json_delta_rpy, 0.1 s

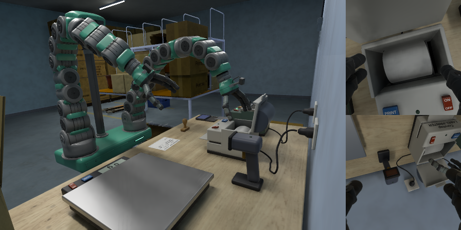R 611 -174 283, 66 32 -68, -12 94 32, 116, tips 0 -67 145, 12 66 147, -12 66 147. L 809 67 184, 42 0 -91, -32 -94 -15, 105, tips 0 62 146, 12 -60 147, -12 -60 147. Camera 1009 -758 398, -53 81 -25, 85 53 -5

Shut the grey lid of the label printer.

{"left": {"position": {"x": 0.6, "y": -0.2, "z": 7.9}, "rotation": {"roll": 3.2, "pitch": -0.8, "yaw": -6.1}}}
